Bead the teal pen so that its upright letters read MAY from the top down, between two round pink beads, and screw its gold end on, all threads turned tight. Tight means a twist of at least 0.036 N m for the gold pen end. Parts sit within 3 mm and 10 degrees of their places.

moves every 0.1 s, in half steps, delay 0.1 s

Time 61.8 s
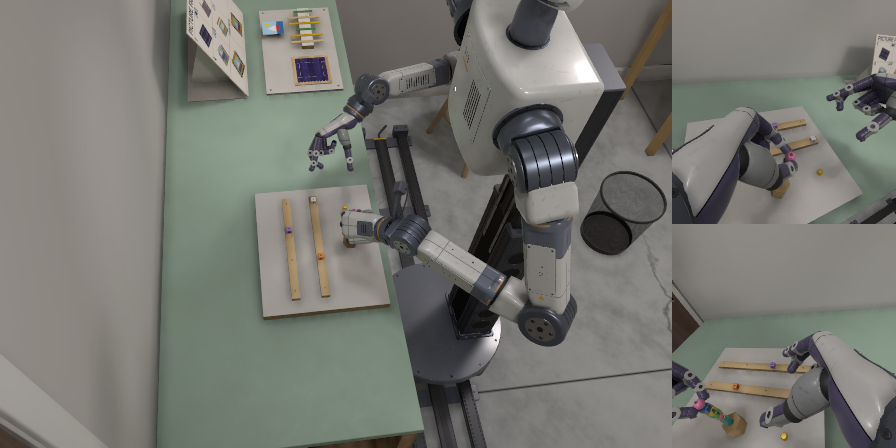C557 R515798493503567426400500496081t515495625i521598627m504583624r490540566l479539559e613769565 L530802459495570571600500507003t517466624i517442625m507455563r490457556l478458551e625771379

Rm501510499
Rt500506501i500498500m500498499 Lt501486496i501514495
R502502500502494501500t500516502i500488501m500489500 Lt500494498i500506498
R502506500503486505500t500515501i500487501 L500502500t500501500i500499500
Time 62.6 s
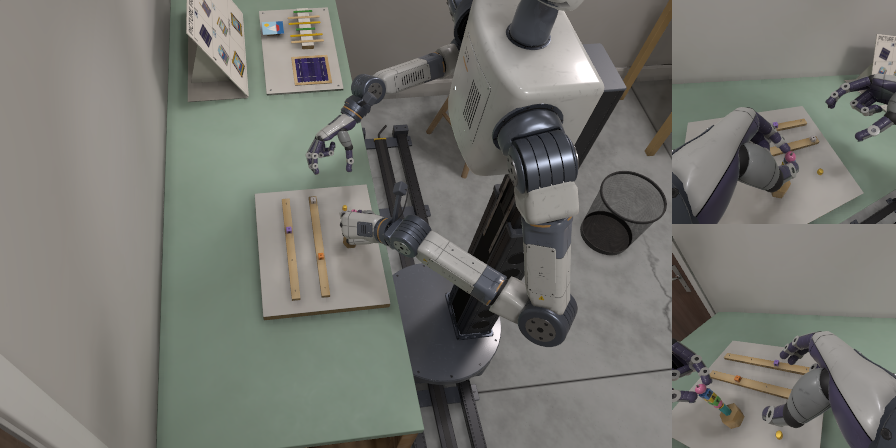C557 R516800492509570429402494482067t515506625i523588626m506588626r490540566l479539559e607766572 L530803458495570571600500507007t517469624i516439625m507455563r490457556l478458551e625771378

R507514494508466515500t500510500i500489500m500488500 L495484427502494500500t498506500m500501508r500502507l501502506
R507514494510466514500t500509500i500489500m500493500 L485488411504486501500m500501507
R507514496510466516500t500502500i500494500m500494500e459488520 L479490404504482501500i499500500m500500506r500500504
R507512496508468515500t500503500i500496500m500496500 L478492407504482501500m499500504r500500502l500500502
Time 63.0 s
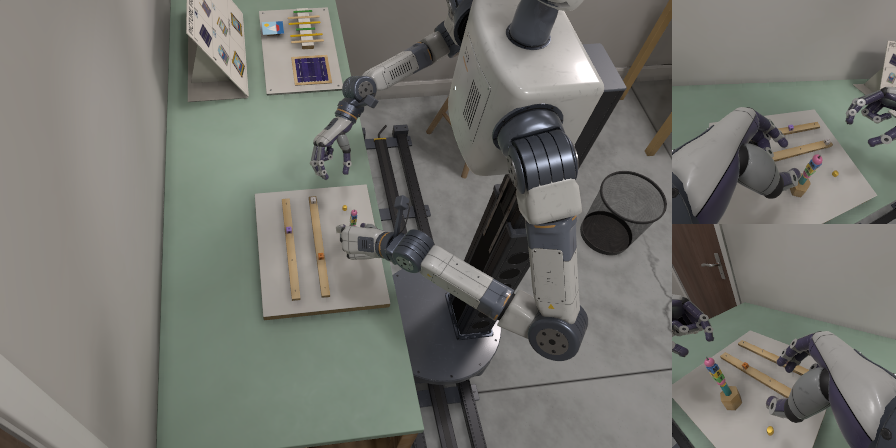C557 R517803492518576437410486458040t515519625i524574626m506574626r490540566l479539559e596762581 L529800445491569571599500512020t516478624i516429625m507457570r490459562l479460556e627764368

R507514496508466515500t500501499m500498499 L481492420504484501500r500500502l500500502
R507514496508466515500t500507499i500495499m500497499r500500499l500500499 L486494442504488501500
R505512495510466516500t500501500i500498500m500499500r500500501l501500500 L492496467502492500500r500500502
R505510495510466516500t500504499i500497499m500497499r500500499l500500499 L497498486l501500501
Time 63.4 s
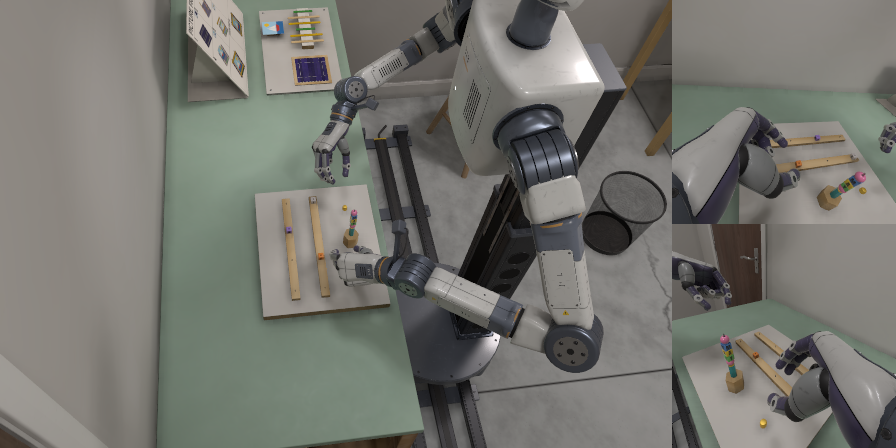C557 R519806491523581447425480437033t515522624i524570626m506570625r490540566l479539559e589760583 L525798428483567572597500523020t515478624i515429626m506457574r490459565l478461558e629757360

R505510497510466514500t500499500i500502500m500501500r500500501l500500501
R505510497508468515500
R505510497508468515500
R507510494508466515500
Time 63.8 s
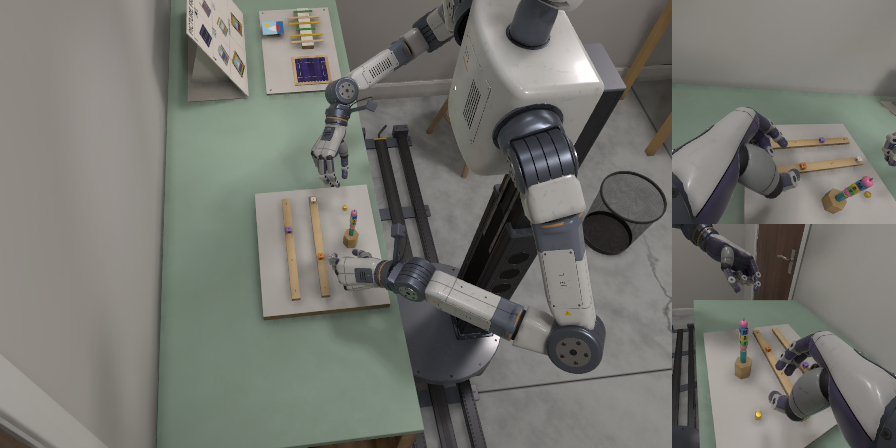C557 R520809491525587458445477419030t515524624i524569625m506569625r490540566l478539559e582760583 L524798426482567572597500524020t515478624i515429626m506457574r490459566l479461559e629756359

R507510494510466514500
R505510495510466514500
R503510497510466514500
R505512497510466516500
